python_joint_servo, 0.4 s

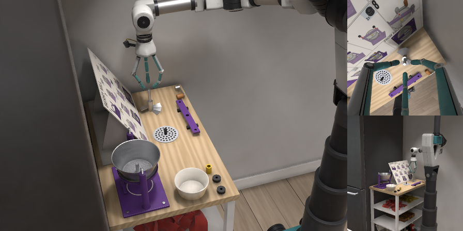R joints 48 65 -46 61 -107 86 -29, 531 -571 133, 0 1 -100, -95 -32 0, 38, tips 0 -25 199, 22 13 199, -22 13 199. Torso joints 526. Base. Camera 857 849 1109, -23 -75 -62, -95 32 -4
arm.servo_j([0.837, 1.131, -0.795, 1.069, -1.868, 1.505, -0.499])
arm.gripper.move(0.038)
arm.move_thumb(0.000, -0.025, 0.199)
arm.move_index(0.022, 0.013, 0.199)
arm.move_middle(-0.022, 0.013, 0.199)
torso.move(0.526)
base.move(0.000, 0.000, 0.000)

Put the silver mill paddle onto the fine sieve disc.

arm.servo_j([0.775, 1.066, -0.814, 0.970, -1.881, 1.390, -0.538])
arm.move_thumb(0.000, -0.026, 0.199)
arm.move_index(0.023, 0.013, 0.199)
